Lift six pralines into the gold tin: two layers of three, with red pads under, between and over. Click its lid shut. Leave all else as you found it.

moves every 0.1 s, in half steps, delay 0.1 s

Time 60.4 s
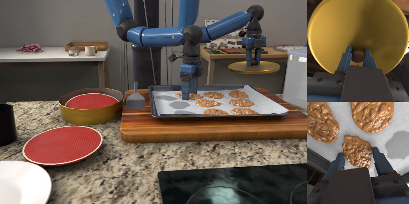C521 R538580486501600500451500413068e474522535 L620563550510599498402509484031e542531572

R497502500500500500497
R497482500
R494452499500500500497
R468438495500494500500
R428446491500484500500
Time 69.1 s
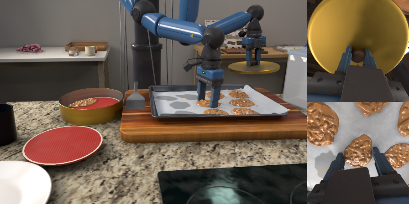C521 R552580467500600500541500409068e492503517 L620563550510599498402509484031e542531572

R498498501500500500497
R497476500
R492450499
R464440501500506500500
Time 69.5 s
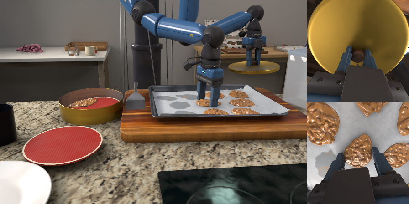C521 R551577467500600500541500409067e490506519 L620563549510600498402509484031e542531572

R432446501500514500500
R403468499500518500500
R386490500500522500500
R381502499500524500500
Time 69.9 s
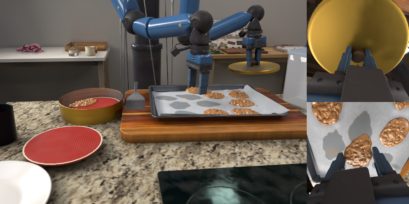C521 R535567467501600499532499405067e476517525 L620563550510600498402509484031e542531572

R381504499501524502500
R382502498501524502500
R383502499501524502500
R382502501501524502500
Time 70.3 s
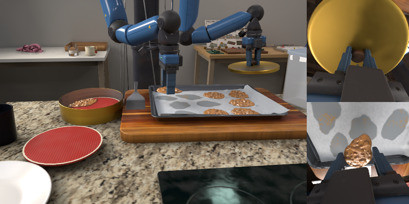C521 R512568467501600499516499401067e464523530 L620563549510599498402509484031e542531572

R379502500501522502500
R381502499498522501500
R381502499498524501500
R383502499501524502500
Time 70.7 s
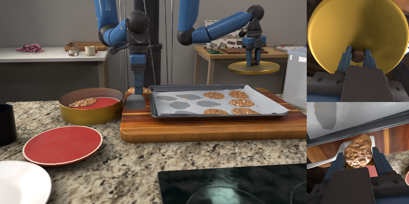C521 R486568467501600499499499400067e453528537 L620563549510599498402509484031e542531572

R393502499501522502500
R416502498501516502500
R440500500500512503500
R469500500
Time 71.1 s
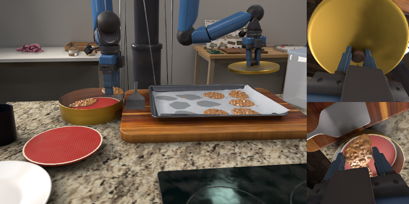C521 R464568467501600500483500401067e446529542 L620563549510599498402509484031e542531572

R490500500500502500500
hold
hold
R500520500
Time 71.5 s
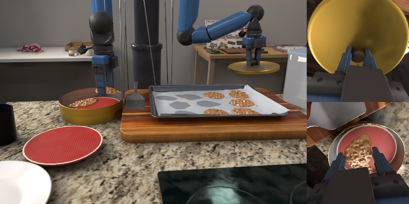C521 R460568467500600500480500402067e445530543 L620563549510599498402509484031e542531572

R500540500
R500548503
R500544500
R500534500
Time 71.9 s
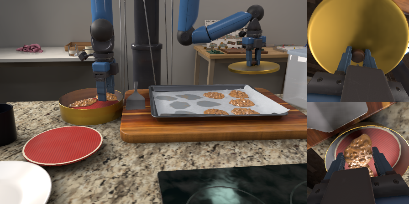C521 R460577467500600500480500402067e445530545 L620563549510599498402509484031e542531572

R500524500500500500509
R500512500
hold
hold
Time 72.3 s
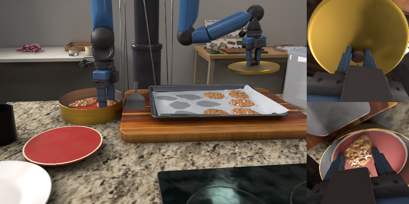C521 R460581467500600500480500402067e445530545 L620563549510599498402509484031e542531572

hold
hold
hold
hold
R500472503
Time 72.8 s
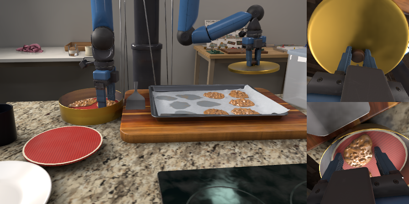C521 R460581467500600500480500402076e445530545 L620563549510599498402509484031e542531572

R505446503500500500518
R531436506500504500500
R560442513500510500500
R588466519500512500500
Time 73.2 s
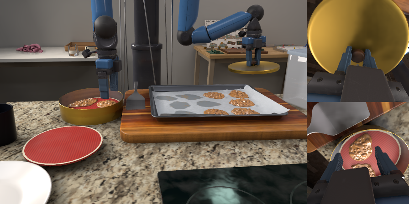C521 R465570468500600500478500402086e446530544 L620563549510599498402509484031e542531572

R607490524500514500500
R617500526500518500500
R617502526502518499500
R615502528502516499500
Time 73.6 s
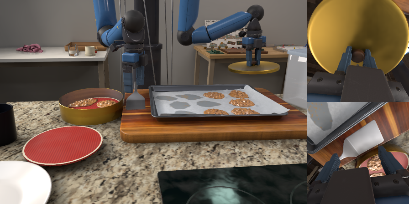C521 R491568474500600499465499406094e453529541 L620563549510599498402509484031e542531572

R615504528502516499500
R617502526499518498500
R617502526499518498500
R617502526500516497500
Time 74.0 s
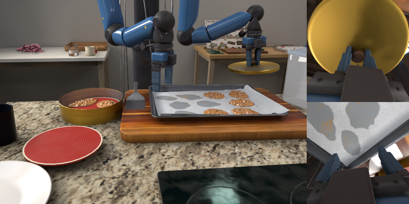C521 R517568480499600499453499412094e464526537 L620563549510599498402509484031e542531572

R617502523500516497500
R615502525502518499500
R617500526502518499500
R614500526499516498500
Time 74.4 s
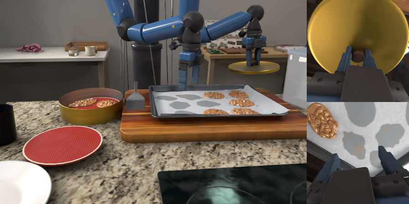C521 R543569485499600500442500419094e479519532 L620563549510599498402509484031e542531572

R607500524499516498500
R582500518500512497500
R557500513500508497500
R528502506
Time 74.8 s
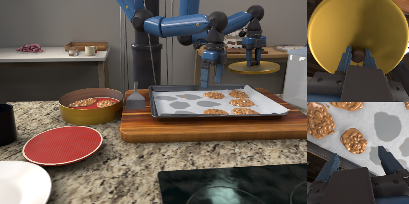C521 R561569490500600500434499424094e492510530 L621563550510599498402509484031e542531572

R508500501
hold
hold
R499510496500486500497
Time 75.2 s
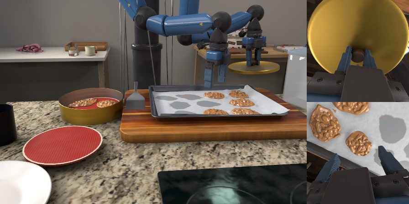C521 R563569490500600500434500425094e493509530 L620563549510599498402509484031e542531572

R501522492500470500500
R500528490500460500500
R500532490500460500500
R498534494500474500497
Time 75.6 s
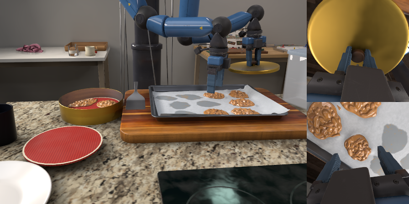C521 R563575488500600500457500410091e494508529 L620563549510599498402509484031e542531572

R499534498
R498524501500498500497
R500510500
R500504500499502498497
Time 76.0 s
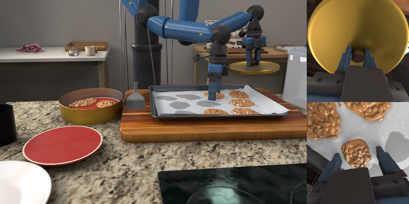C521 R562580487500600500461500408085e495507528 L620563549510599498402509484031e542531572

hold
R498504501500500500497
hold
R500504500500500500497
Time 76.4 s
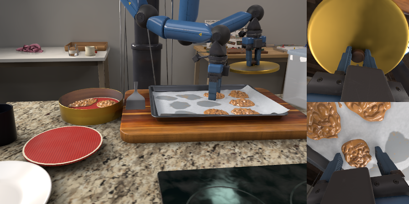C521 R563580488501600500461500408079e495507528 L620563550510599498402509484031e542531572

hold
R498504501500500500497
hold
R498504501501500502497
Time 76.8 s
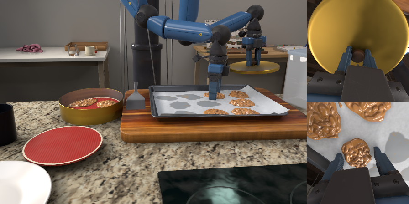C521 R563580488501600500461500408074e495507528 L620563550510599498402509484031e542531572

hold
R498504501500500500497
hold
R498504501500500500497
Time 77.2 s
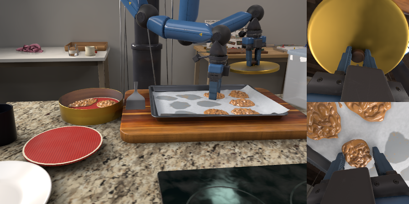C521 R563580488500600500461500408068e495507528 L620563550510599498402509484031e542531572

hold
R497504500500500500497
hold
R498504501500502500497
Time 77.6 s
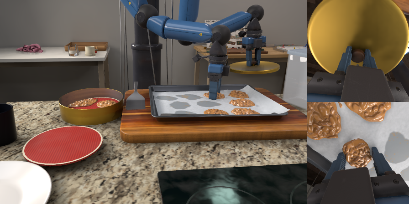C521 R563580487501600500461500408064e495507528 L620563550510599498402509484031e542531572

R498504501500502500497
R498504501500500500497
R498504501498500501497
R498504501500500503497
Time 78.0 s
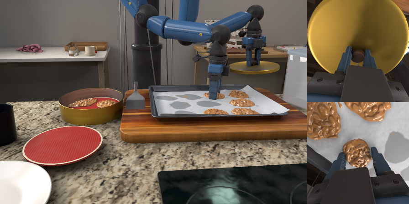C521 R563580487501600500460500408062e495507528 L620563550510599498402509484031e542531572

hold
R497504500500500500500
hold
hold
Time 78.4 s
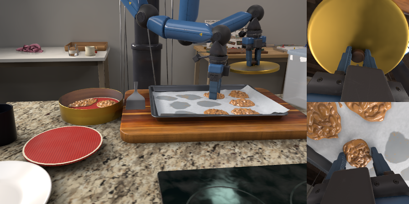C521 R563580488500600500461500408062e495507528 L620563550510599498402509484031e542531572

hold
R497474500
R490446498500502500500
R461438487500510500500
R425450478500518500500
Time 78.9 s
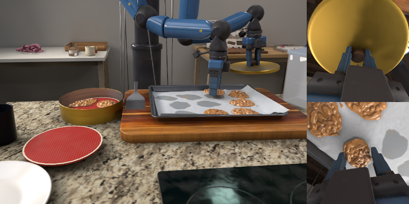C521 R561573487500600500459500409062e491511529 L620563549510600498402509484031e542531571

R399470471500526500500
R385492467501530502500
R380502463501530502500
R382502462500530500500
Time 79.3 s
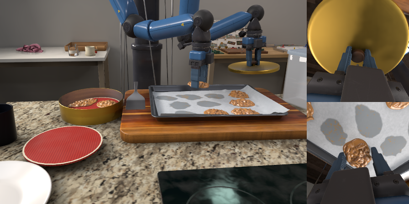C521 R539568480501600500442500418062e475520531 L620563550510599498402509484031e542531572

R380500463498530501500
R380500463500530503500
R381502465501530502500
R380502463501530502500
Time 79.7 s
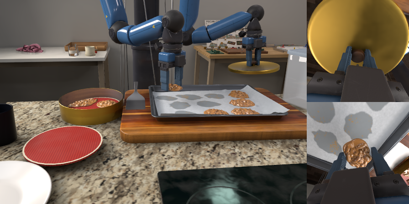C521 R513568472501600500425500433062e462525534 L620563549510600498402509484031e542531572

R380500463500530503500
R382500462498530501500
R382502462500530500500
R380502463500530500500
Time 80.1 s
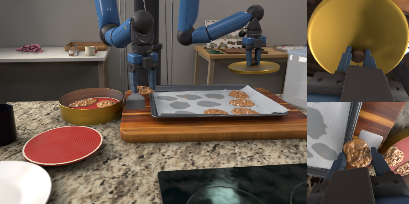C521 R487568464501600500412500452062e452527535 L620563549510599498402509484031e542531572

R381500465500532503500
R381500465500532503500
R383500464500530500500
R390500466500528500500
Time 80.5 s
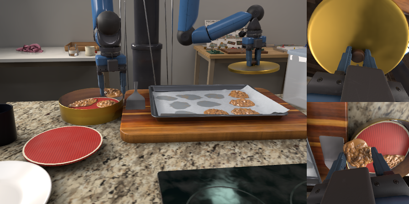C521 R461568456501600500403501474062e446527533 L620563549510599498402509484031e542531572

R413500473500522503500
R440500480500514503500
R468500490
R490498498498502501500
